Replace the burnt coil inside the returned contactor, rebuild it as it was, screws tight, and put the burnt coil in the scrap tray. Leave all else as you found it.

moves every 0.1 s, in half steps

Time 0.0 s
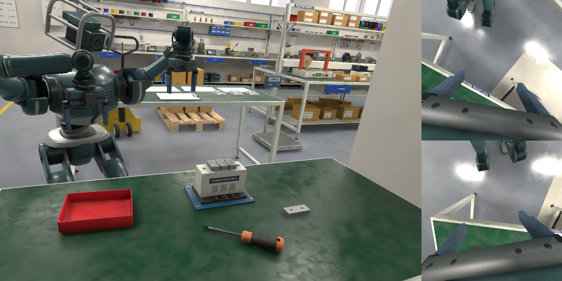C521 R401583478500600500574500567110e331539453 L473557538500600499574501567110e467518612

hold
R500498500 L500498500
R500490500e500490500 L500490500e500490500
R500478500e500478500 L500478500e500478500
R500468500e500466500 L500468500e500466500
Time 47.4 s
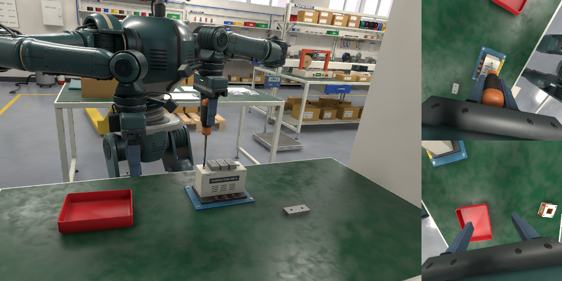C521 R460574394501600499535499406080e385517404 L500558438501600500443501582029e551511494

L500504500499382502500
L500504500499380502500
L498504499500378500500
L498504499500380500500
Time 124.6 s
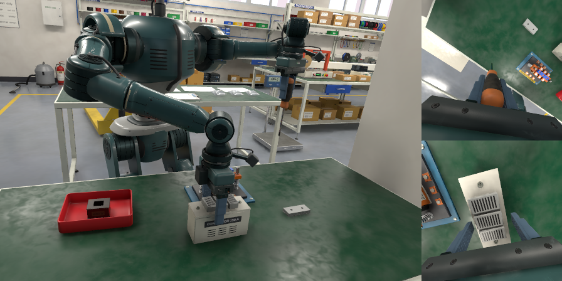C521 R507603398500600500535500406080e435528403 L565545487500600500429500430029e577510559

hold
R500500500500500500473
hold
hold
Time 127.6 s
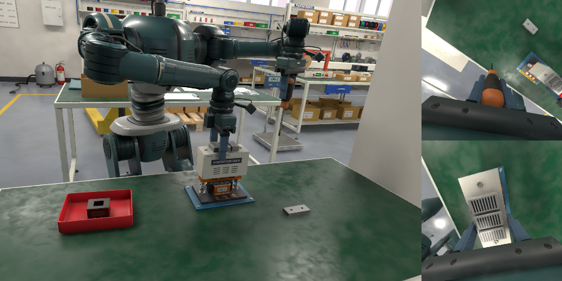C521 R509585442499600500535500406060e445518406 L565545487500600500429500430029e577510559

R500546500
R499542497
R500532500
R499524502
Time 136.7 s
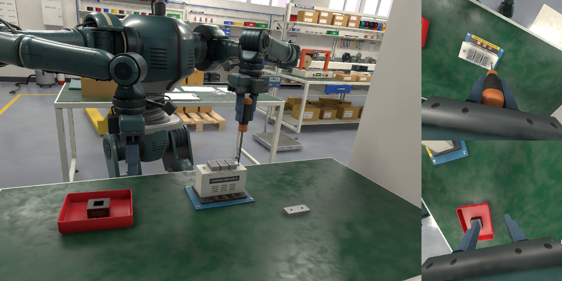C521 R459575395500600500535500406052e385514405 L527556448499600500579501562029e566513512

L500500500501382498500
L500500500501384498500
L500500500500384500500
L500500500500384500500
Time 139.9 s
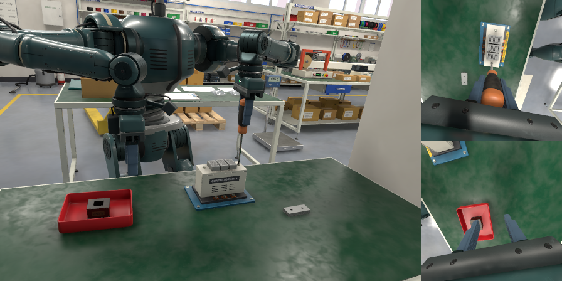C521 R459575395500600500535500406052e385513405 L527558448500600500487500599029e566513512

L500504500499620502500
L500504500500618500500
L500504500500620500500
L500504500500620500500
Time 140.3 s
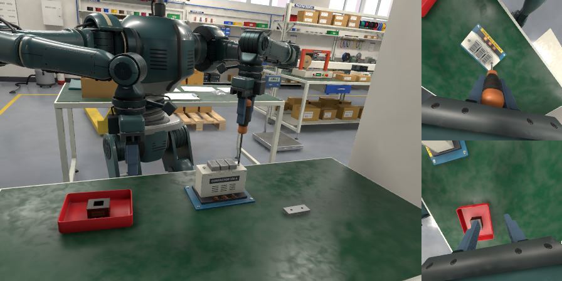C521 R459575395500600500535500406052e385513405 L527558448500600500568501573029e566513512

L500504500499618502500
L500504500499620502500
L500504500500620500500
L500504500500612500500
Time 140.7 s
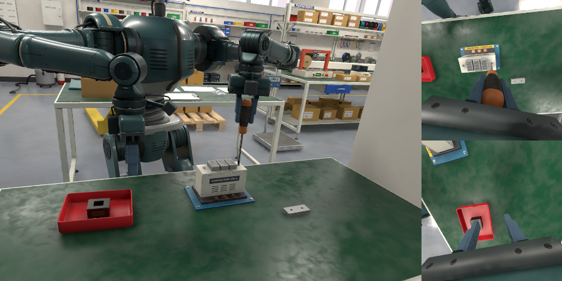C521 R459575395500600500535500406052e385513405 L527558448499600500600501504029e566514512

L500498500500566500500
L500492500500512500500
L500490500500452500500
L500496500500406500500
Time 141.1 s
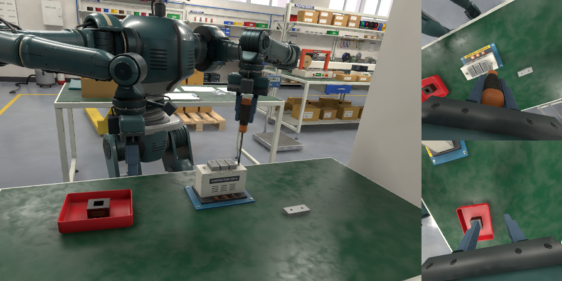C521 R459575395500600500535500406052e385514405 L527557448499600500598501481029e566514512

L500500500500386500500
L500500500500384500500e501490503
L500498500500384500500
L500498500500382500500
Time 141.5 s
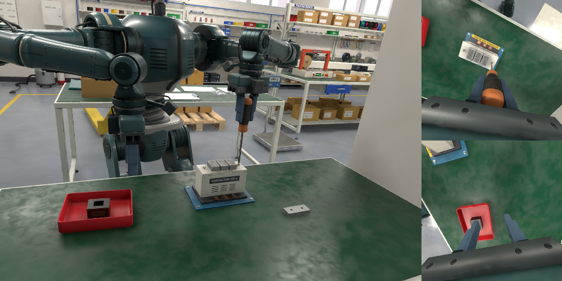C521 R459575395500600500535500406052e385513405 L527557448499600499579501562029e566512512

L500500500502382501500
L500500500502384501500
L500500500501384498500
L500500500501382498500
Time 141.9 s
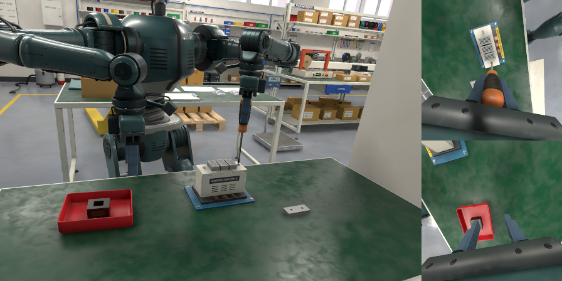C521 R459575395500600500535500406052e385513405 L527557448500600500502500600029e566512512

L500500500500382500500
L500500500500382500500
L502498501501384498500
L500498500501384498500e498486499
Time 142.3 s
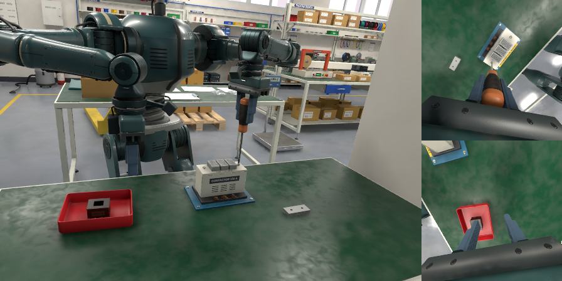C521 R459575395500600500535500406052e385513405 L527557448500600500424500565029e566511512

L500500500500384500500
L500500500500382500500
L500498500500382500500
L499500502501382498500
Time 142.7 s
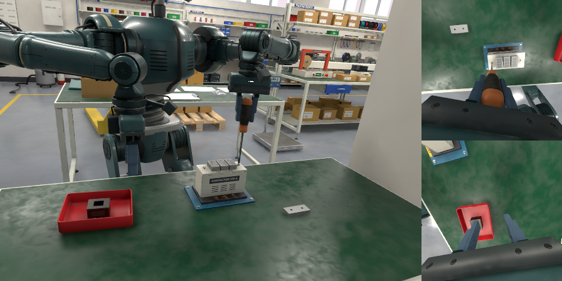C521 R459575395500600500535500406052e385514405 L527557448499600500401499484029e566510512

L500500500501384498500
L500500500500384500500
L500500500500384500500
L500502500502390501500
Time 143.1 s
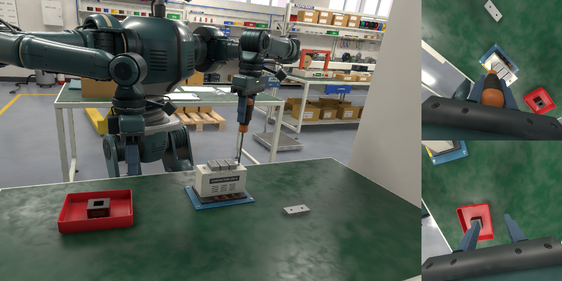C521 R459575395500600500535500406052e385514405 L527557448499600500449500414029e566509512

L498506499502430501500
L498510499500482500500
L499508502500546500500
L499504502500594500500
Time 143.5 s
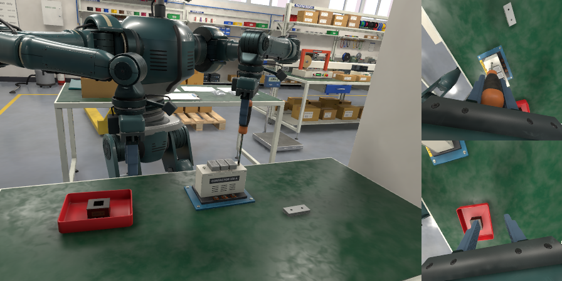C521 R459575395500600500535500406052e385514405 L527558448499600500464500407029e566509512

L500504500500616500500
L502504501501620503500
L502504501501620503500
L500504500500612500500
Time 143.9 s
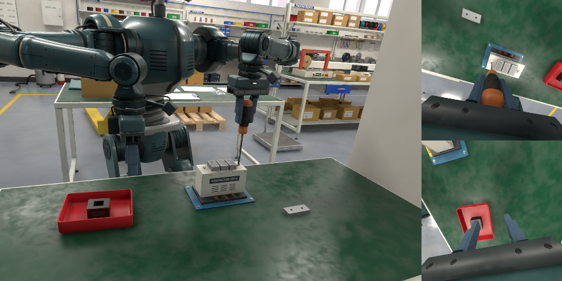C521 R459575395500600500535500406052e385514405 L527558448499600501406500467029e566510512

L499504502500572500500
L500504500500528500500
hold
hold
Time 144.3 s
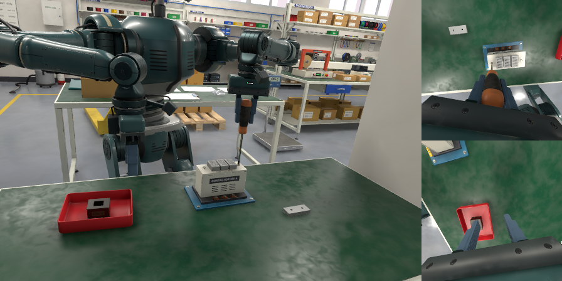C521 R459575395500600500535500406052e385514405 L527558448500600500400500498029e566511512

L502504501500550500500
L502504501499600502500
L502504501499618502500e501498503
L500504500500618500500
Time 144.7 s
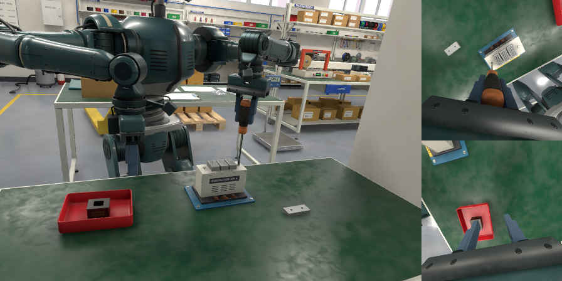C521 R459575395500600500535500406052e385514405 L527558448500600500415500552029e566511512

L500504500500620500500
L500504500500620500500
L500504500499620502500
L500504500499620502500
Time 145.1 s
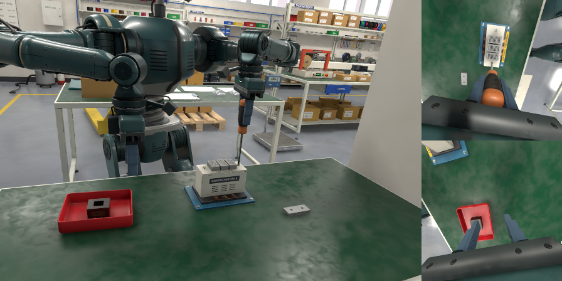C521 R459575395500600500535500406052e385514405 L527558448500600500486500599029e566512512

L500504500500620500500
L500504500500622500500
L500504500499620502500
L500504500499622502500
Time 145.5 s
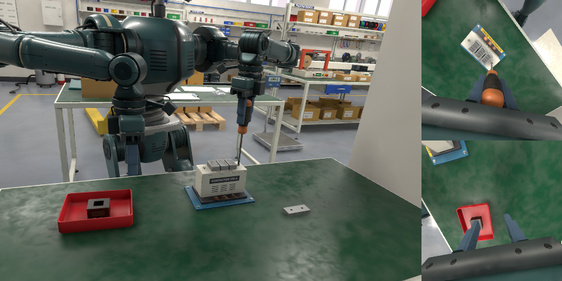C521 R459575395500600500535500406052e385514405 L527558448499600499568501573029e566513512

L500504500500620500500
L500504500500620500500
L500504500500620500500
L500504500499610502500
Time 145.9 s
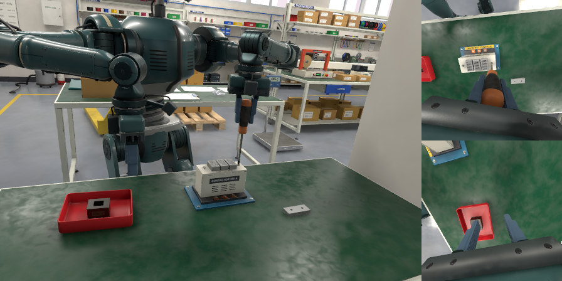C521 R459575395500600500535500406052e385514405 L527558448499600500600501494029e566514512

L500498500500566500500
L500492500500512500500
L500492500500452500500e500490500
L500496500500408500500e501488503
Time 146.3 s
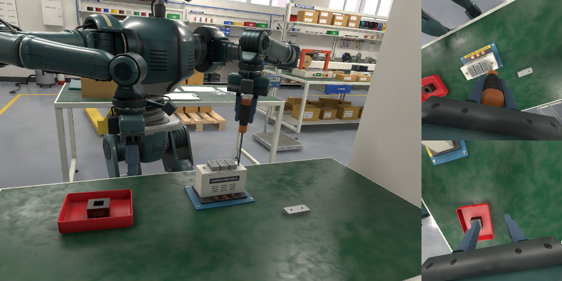C521 R459575395500600500535500406052e385514405 L527557448499600500598501482029e566513512

L500498500500388500500
L502500501502382501500
L502500501500384500500
L500500500501384498500
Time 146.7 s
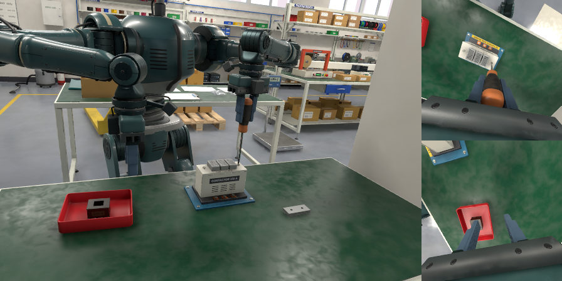C521 R459576395500600500535500406052e385513405 L527557448499600500579501561029e566512512

L500498500501382498500
L500498500500382500500
L500500500500382500500
L500500500500382500500
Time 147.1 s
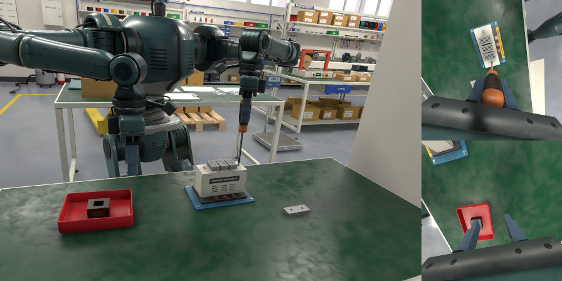C521 R459575395500600500535500406052e385513405 L527557448500600500502500600029e566511512

L500500500500384500500
L500500500500384500500e501490503
L500500500501382498500
L500500500501382498500
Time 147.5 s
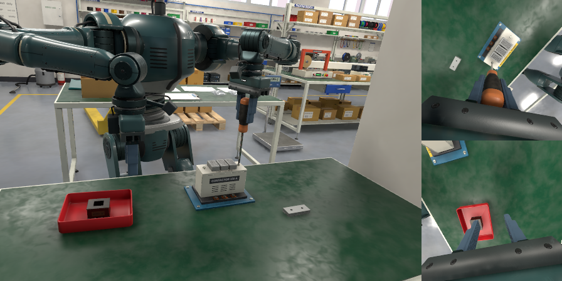C521 R459575395500600500535500406052e385513405 L527557448500600500424500566029e566510512

L500500500500384500500
L500498500500384500500
L499498502500384500500
L499500502500382500500
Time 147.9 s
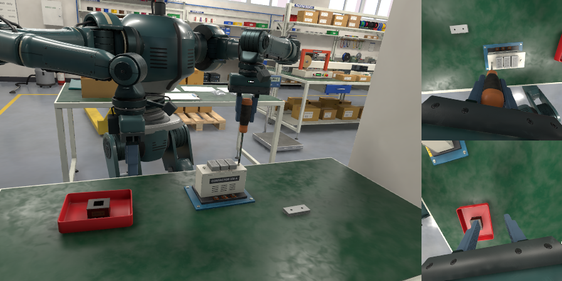C521 R459575395500600500535500406052e385513405 L527557448500600500401500484029e566509512

L500500500501382498500e498488499
L500500500503382499500
L498500499502382501500
L500500500500390500500
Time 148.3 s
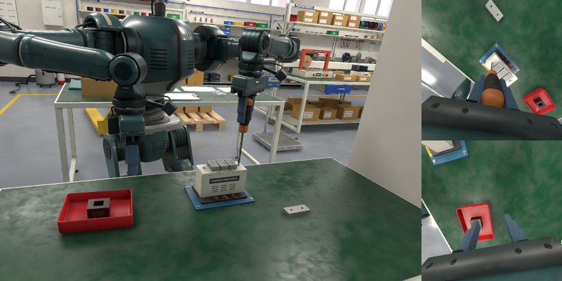C521 R459575395500600500535500406052e385513405 L527557448499600501450500413029e566508512

L502506501500432500500
L500510500500484500500
L500508500500546500500
L500504500500594500500
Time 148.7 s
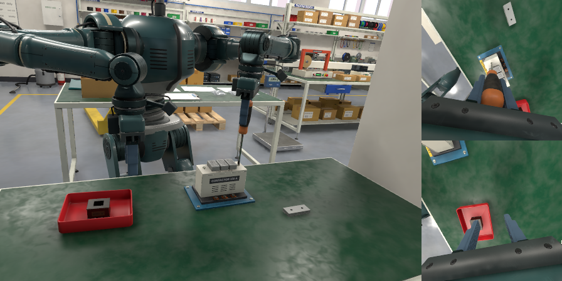C521 R459575395500600500535500406052e385513405 L527558448499600500471500404029e566508512

L500504500500614500500
L500504500500620500500
L500504500500620500500
L500504500500620500500
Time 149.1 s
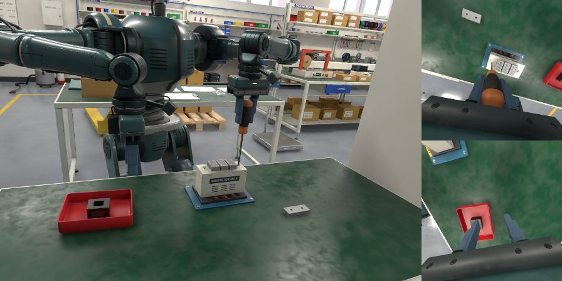C521 R459575395500600500535500406052e385513405 L527558448500600500406500467029e566510512

L500504500500620500500
L502504501500622500500
L502504501500622500500
L502504501499622502500
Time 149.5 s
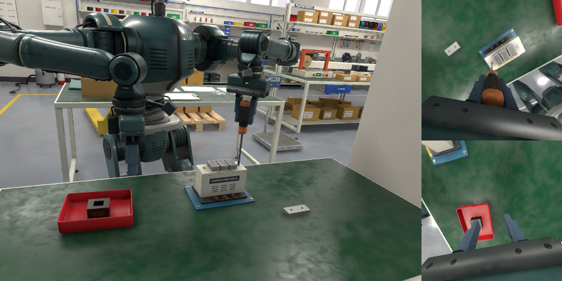C521 R459575395500600500535500406052e385513405 L527558448500600500415500553029e566511512

L500504500500618500500
L500504500500620500500
L500504500500622500500
L500504500500620500500
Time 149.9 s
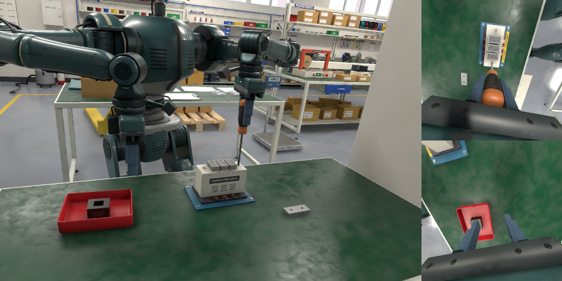C521 R459575395500600500535500406052e385513405 L527558448500600500486500599029e566512512

L500504500500620500500
L500504500499622502500
L500504500499620502500
L500504500500618500500e501498503
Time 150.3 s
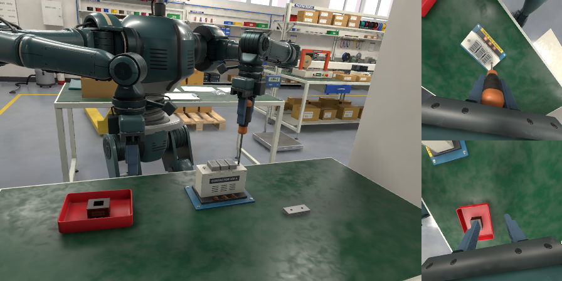C521 R459575395500600500535500406052e385513405 L527558448499600499568501574029e566513512

L500504500500620500500
L500504500500622500500
L500504500500620500500
L500502500500610500500
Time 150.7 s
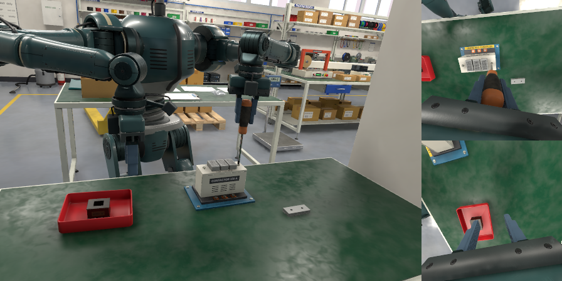C521 R459575395500600500535500406052e385513405 L527558448499600500600501494029e566513512

L500498500500568500500
L500492500500514500500
L500490500500452500500
L500494500500406500500
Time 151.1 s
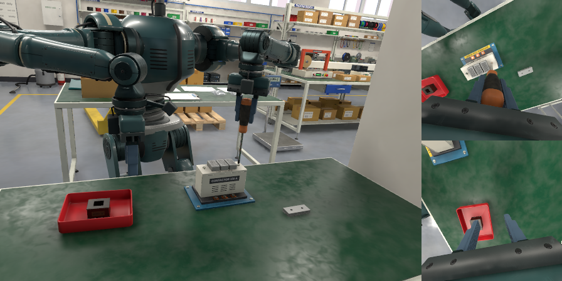C521 R459575395500600500535500406052e385513405 L527557448499600500598501480029e566512512

L500500500501386498500
L500500500503382499500
L500500500500384500500
L500500500500382500500
